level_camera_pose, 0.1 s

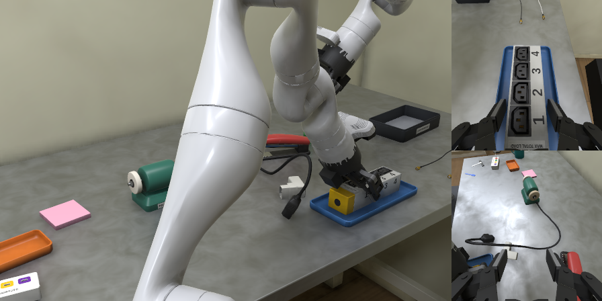R 161 363 1076, -61 76 -23, -35 0 94, 63. L 284 507 966, 49 79 38, 61 0 -79, 66. Camera 546, 0 40 92, 100 0 0
R540591519439576477465500594063 L571627491549579538561500421066

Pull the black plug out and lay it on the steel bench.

L570624490549579537561500421066
